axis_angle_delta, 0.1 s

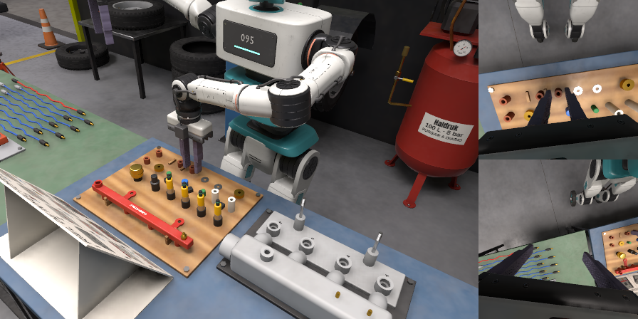R 350 -460 307, 0 0 -100, 26 97 0, 128. L 384 5 25, 0 0 -100, -14 99 0, 34. Base. Camera 897 636 651, -61 -53 -60, -67 74 4

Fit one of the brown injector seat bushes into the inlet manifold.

left gripper: 0.0
